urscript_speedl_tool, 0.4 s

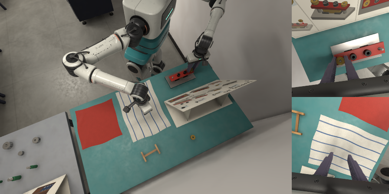R -38 791 222, 0 100 0, -56 0 83, 51. L 290 834 513, 0 100 0, -96 0 -28, 27. Base. Camera 1758, -2 94 35, 100 2 0

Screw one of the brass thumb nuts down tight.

speedl(in_tool([0.000, 0.000, 0.000, 0.00, 0.00, 0.00]), a=5) # right
rq_move(154) # right
speedl(in_tool([0.000, 0.000, 0.000, 0.00, 0.00, 1.06]), a=5) # left
rq_move(171) # left
set_base([0.000, 0.000, 0.000])
